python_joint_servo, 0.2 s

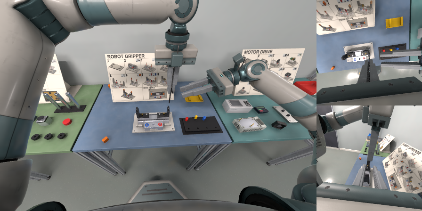R joints 53 63 -42 123 128 -55 -44, 480 -138 225, 0 94 -34, 100 0 0, 28. L joints 114 7 -89 99 115 -91 -87, 478 -80 241, -2 1 -100, 0 -100 -1, 5. Torso joints 650. Base. Camera 134 -7 524, 67 -4 -74, -6 -100 0
right.servo_j([0.920, 1.094, -0.731, 2.154, 2.230, -0.952, -0.777])
right.gripper.move(0.028)
left.servo_j([1.982, 0.119, -1.548, 1.730, 2.000, -1.580, -1.526])
left.gripper.move(0.005)
torso.move(0.650)
base.move(0.000, 0.000, 0.000)

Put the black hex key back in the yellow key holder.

right.servo_j([0.940, 1.047, -0.779, 2.178, 2.156, -0.907, -0.719])
left.servo_j([1.981, 0.120, -1.548, 1.730, 2.000, -1.581, -1.528])
left.gripper.move(0.004)
